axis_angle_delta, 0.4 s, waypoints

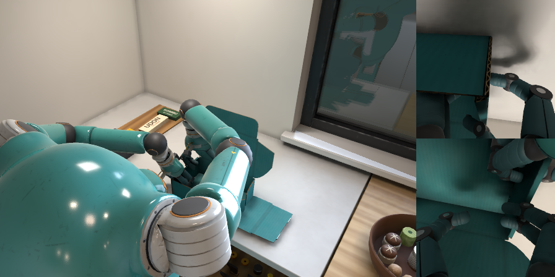R 524 68 75, 8 -13 -99, -16 98 -14, 43, tips 0 -31 130, 12 30 131, -12 29 131. L 467 118 20, 38 -12 -92, 9 99 -9, 5, tips 0 13 128, 12 -10 129, -12 -9 129. Base. Camera -271 -451 847, 70 44 -56, 53 -85 1

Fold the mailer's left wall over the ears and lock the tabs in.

right position: -0.1 -1.0 -2.3; rotation: -0.98 -0.02 -0.18 5.7; gripper: 4.6; index: 0.0 0.1 0.2; middle: 0.0 0.4 0.3
left position: 0.1 -0.3 -0.1; rotation: -0.88 0.23 -0.42 0.6; gripper: 0.0; thumb: 0.0 -1.0 -0.5; index: 0.0 0.4 -0.3; middle: 0.0 1.2 -0.9
base: 0.0 0.0 0.0
